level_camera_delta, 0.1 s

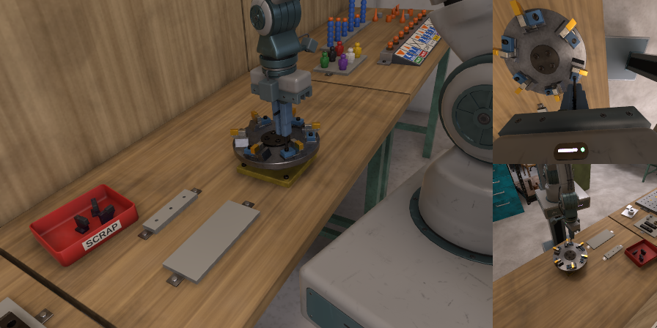R 37 384 700, 1 100 -1, 75 -2 -67, 4. Base. Camera 525, -5 55 83, 100 10 0

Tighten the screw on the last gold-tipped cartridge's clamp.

R503500498499438501496 B500500500
